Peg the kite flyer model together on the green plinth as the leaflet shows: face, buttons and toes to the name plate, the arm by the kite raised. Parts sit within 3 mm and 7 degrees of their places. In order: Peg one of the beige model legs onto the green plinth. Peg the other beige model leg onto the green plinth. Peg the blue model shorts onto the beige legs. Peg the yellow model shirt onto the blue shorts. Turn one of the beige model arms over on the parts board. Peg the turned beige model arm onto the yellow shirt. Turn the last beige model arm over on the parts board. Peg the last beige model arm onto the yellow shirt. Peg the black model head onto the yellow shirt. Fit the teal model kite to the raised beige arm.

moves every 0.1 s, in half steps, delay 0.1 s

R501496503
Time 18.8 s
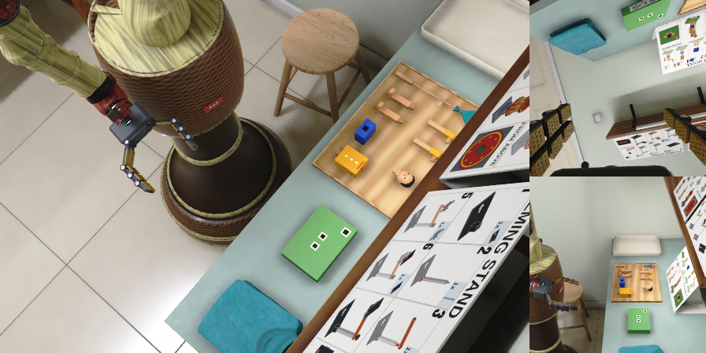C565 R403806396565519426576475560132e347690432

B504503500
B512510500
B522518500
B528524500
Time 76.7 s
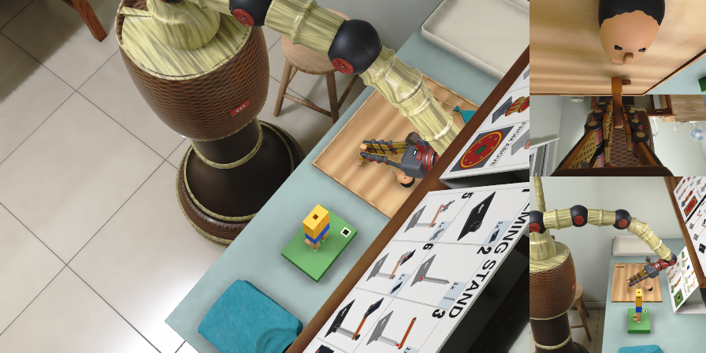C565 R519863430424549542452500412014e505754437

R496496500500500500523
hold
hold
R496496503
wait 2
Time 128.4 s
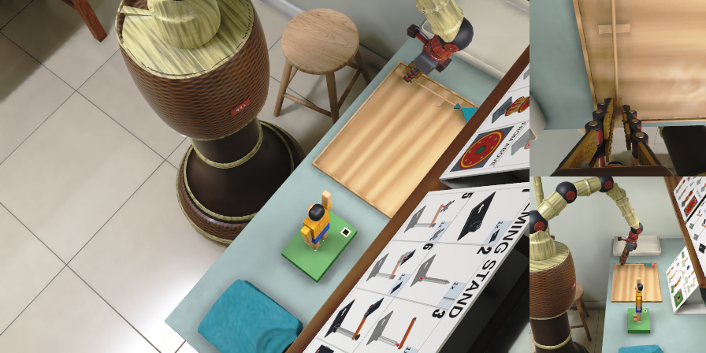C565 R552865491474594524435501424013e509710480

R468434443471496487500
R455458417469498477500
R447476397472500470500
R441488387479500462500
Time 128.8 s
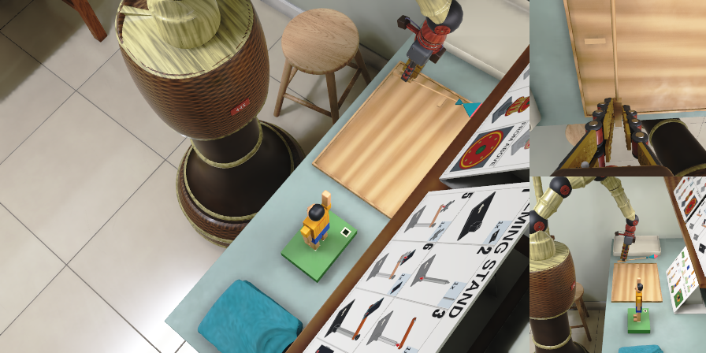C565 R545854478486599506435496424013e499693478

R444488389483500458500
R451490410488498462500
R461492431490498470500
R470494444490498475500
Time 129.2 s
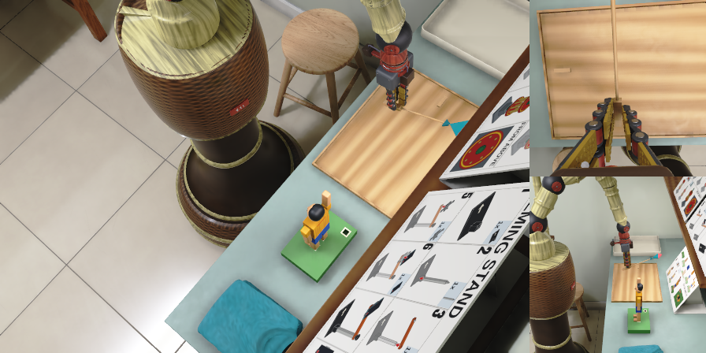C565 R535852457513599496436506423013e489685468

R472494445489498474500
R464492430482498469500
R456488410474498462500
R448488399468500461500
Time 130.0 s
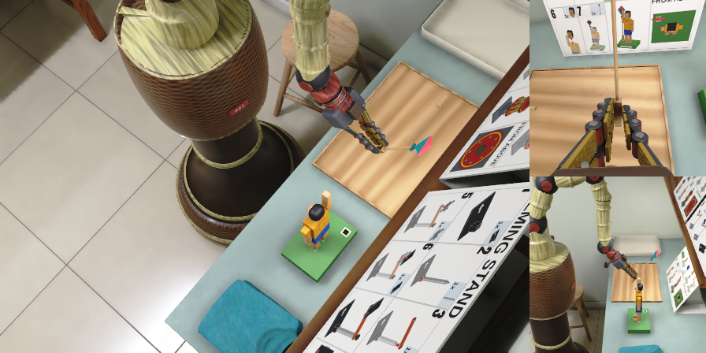C565 R518849422556575465440508420013e475694446

R435486382458516472500
R435488382464512473500
R435488384469506473500
R441500400477502475500
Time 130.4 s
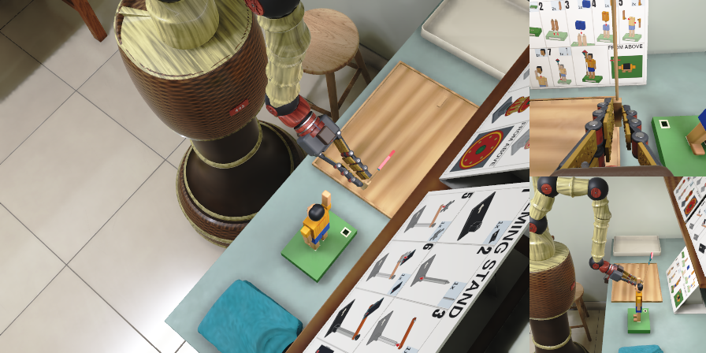C565 R506847398566550444435500424013e464710428

R451514419483500480500
R466534447488500487500
R479552471
R487552486
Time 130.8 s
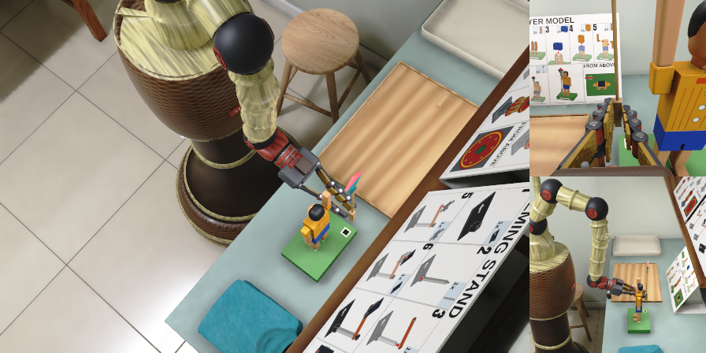C565 R498852383572535440435500424013e454725415

R492538494
R495518497500500500500
R497506501
R497498501
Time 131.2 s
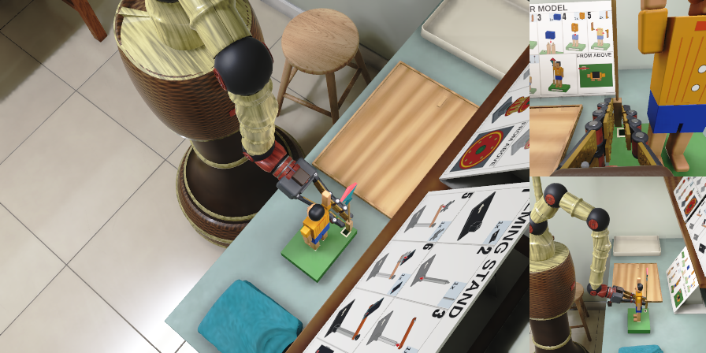C565 R497859382571535439435500424013e453731413

hold
hold
R496498500
R494502499
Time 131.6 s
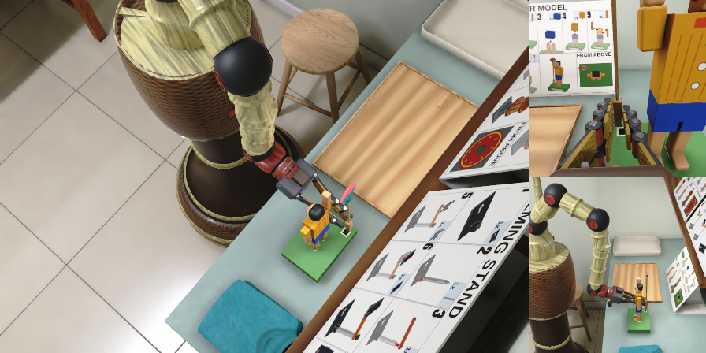C565 R497859382571535439435500424013e453731413

R492504498
R490504497499500502500
R490504497
R494506499
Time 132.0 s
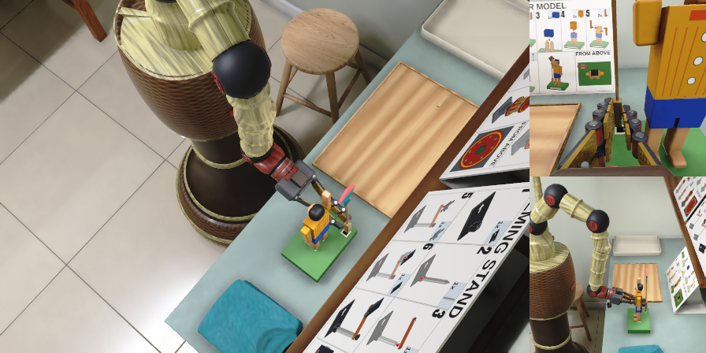C565 R496861381571535439435499424013e452732412

R496508500
R497508501
R497508501
R499506502
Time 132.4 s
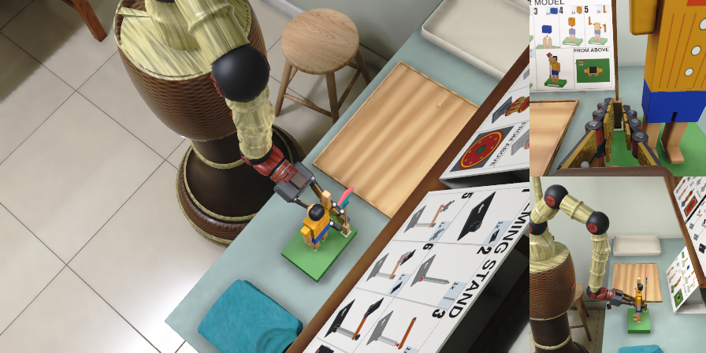C565 R495863381571535439435499424013e451735412

R499510502
R500514500
R500516500
R500508500
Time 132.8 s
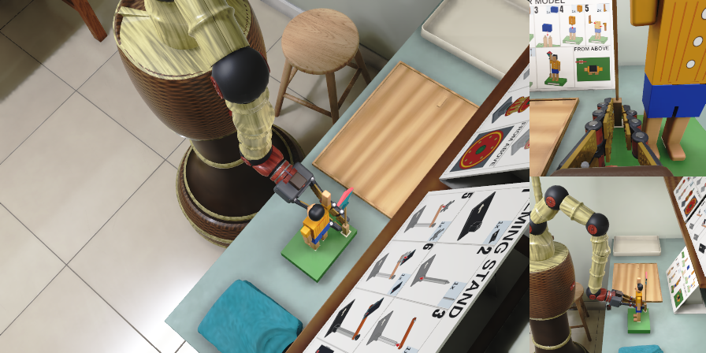C565 R495865381571535439435499424013e452737412

R497502501
R497502501
R497502501
R497502501
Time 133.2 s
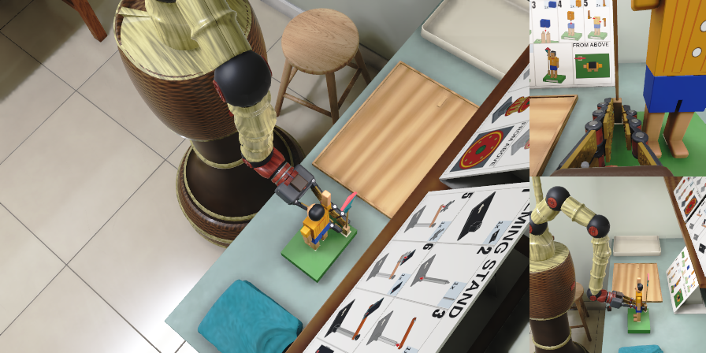C565 R495867381571535439435499424013e452739411

R497502501
Re485504526
Re488502528
hold
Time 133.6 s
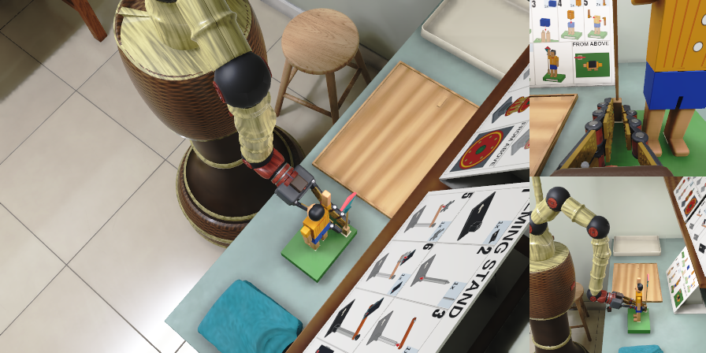C565 R495867381571535439435499424013e451739414

hold
hold
R497498501500500500511
hold
hold
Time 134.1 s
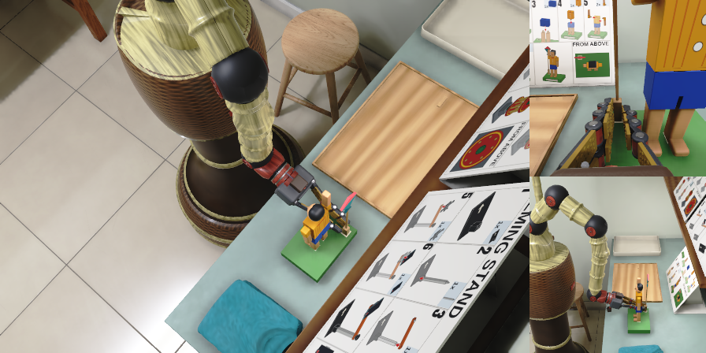C565 R495867381571534439435499424013e450739414

hold
hold
hold
R496496503
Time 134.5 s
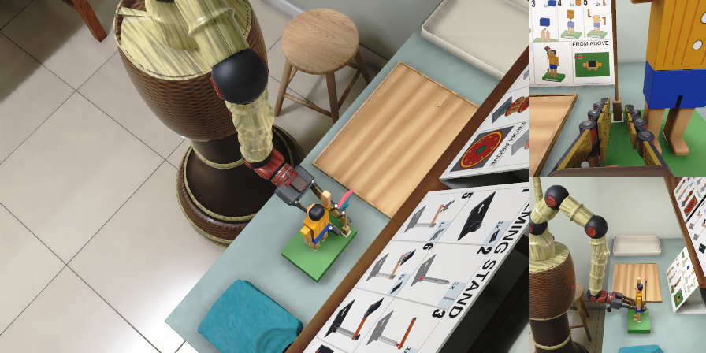C565 R495867381571535439435499424024e450739414

R491492509
R481488515
R469482525
R460478534502500501500
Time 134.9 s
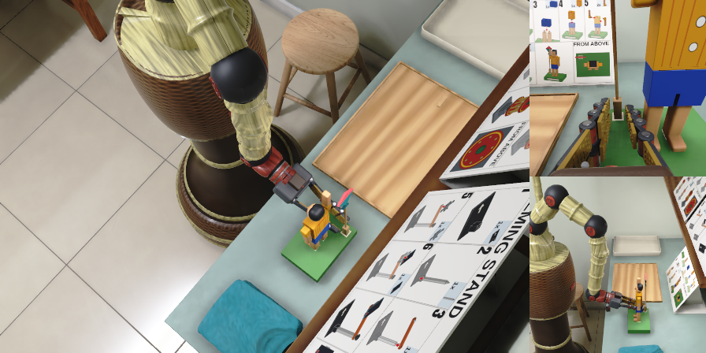C565 R493866383571535439435499424024e448738414

R459476542507502508500
R463472546513504514500
R464466558522506523500
R461462568528506530500
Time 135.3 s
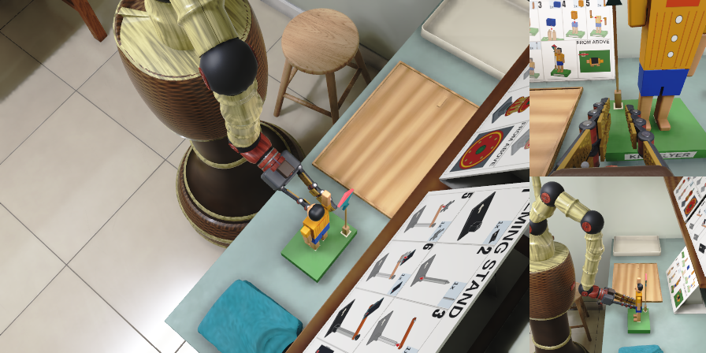C565 R485861392567544441434500425024e447725417

R461458572532508534500
R461460572533508532500
R464464562528506528500
R470472550522506523500
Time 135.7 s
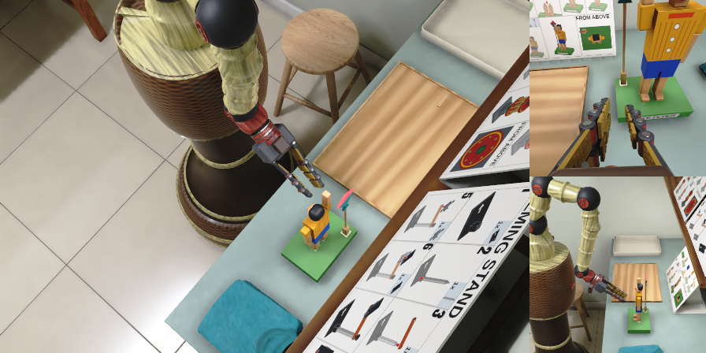C565 R477853407551570450430500428024e450699428

R479480532516504517500
R488488519511502510500
R494492508
hold
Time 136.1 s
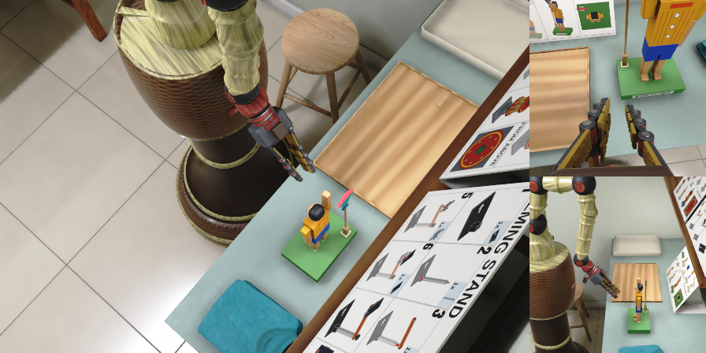C565 R473850413543579457429500430024e451691432

hold
hold
hold
hold
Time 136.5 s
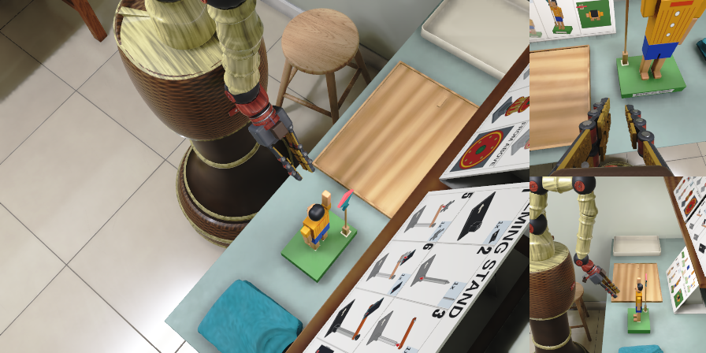C565 R473850413543580457429500430024e451691432

hold
hold
hold
hold
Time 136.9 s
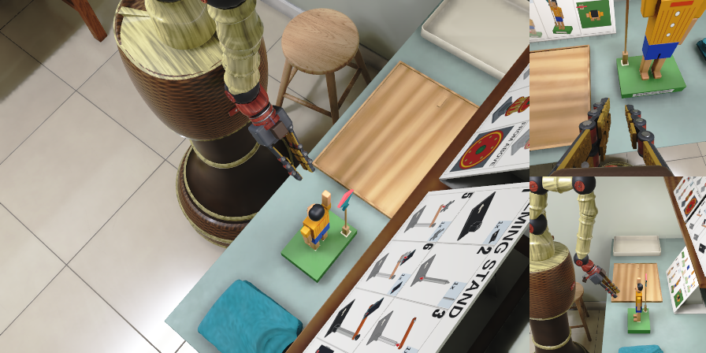C565 R473850413543580457429500430024e451691432

hold
hold
hold
hold
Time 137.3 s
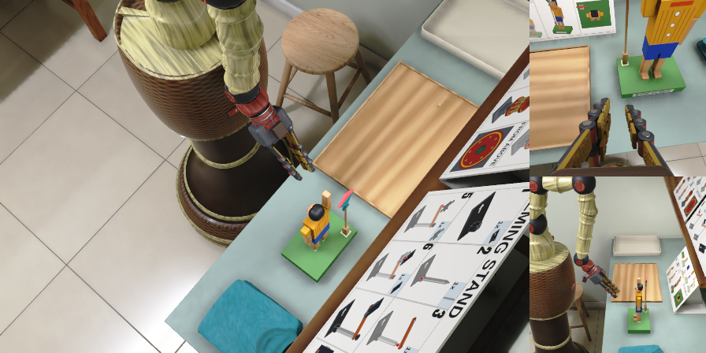C565 R473850413543580457429500430024e451691432

done
